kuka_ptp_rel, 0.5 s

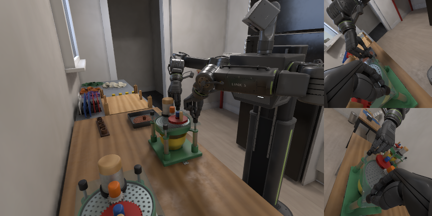R joints 112 74 -107 132 90 -53 12, 419 -189 189, 1 0 -100, 67 74 0, 1, tips 13 31 104, 20 44 106, 5 45 105, -8 34 55, -18 32 50. L joints 97 29 -92 100 116 -58 -35, 448 -25 189, 0 0 -100, 17 99 0, 3, tips 13 -31 104, 20 -48 105, 5 -45 105, -8 -34 55, -18 -33 51. Torso joints 692. Base. Camera 917 503 480, -48 -81 -34, -85 52 -5

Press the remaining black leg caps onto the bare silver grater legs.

R: PTP_REL {A1 -2.41, A2 -0.94, A3 -0.94, A4 -2.08, A5 -1.38, A6 2.13, A7 -1.20}
R: GRIP(0.0)
R: SET_thumb({thumb_x 0.5, thumb_y 5.7, thumb_z -2.5})
R: SET_index({index_x -0.7, index_y -2.3, index_z -1.5})
R: SET_middle({middle_x -0.2, middle_y -0.9, middle_z -1.2})
R: SET_ring({ring_x 0.0, ring_y -0.1, ring_z -2.5})
R: SET_little({little_x 0.2, little_y -0.6, little_z -1.2})
L: PTP_REL {A1 -2.05, A2 -1.13, A3 -0.38, A4 -2.58, A5 -0.64, A6 0.26, A7 -1.94}
L: GRIP(0.4)
L: SET_thumb({thumb_x 0.3, thumb_y -6.2, thumb_z -2.7})
L: SET_index({index_x -0.6, index_y 3.3, index_z -1.4})
L: SET_middle({middle_x -0.3, middle_y 1.9, middle_z -1.6})
L: SET_ring({ring_x 0.0, ring_y 0.0, ring_z -1.8})
L: SET_little({little_x -0.3, little_y 0.0, little_z -1.8})
SET_torso({t1 -0.9})
